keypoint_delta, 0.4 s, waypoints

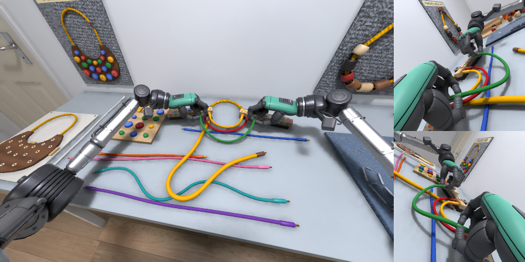R 180 336 387, -54 83 15, -74 -55 39, 0, tips 17 38 105, 19 56 108, 6 45 62, -10 43 56, -22 41 51. L 3 336 420, 56 83 -2, -82 55 -17, 0, tips 15 -38 105, 19 -55 107, 7 -44 63, -10 -43 56, -22 -41 51. Base. Head 10 27. Camera 380, -4 69 72, 100 5 0

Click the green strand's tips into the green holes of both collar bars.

R501517517502501497494495499t505523484i506477483m500500501r500500500l500500500 L496519519500501498508495498t506477484i505522484m500500500r500500500l500500500 B500500500 E500500
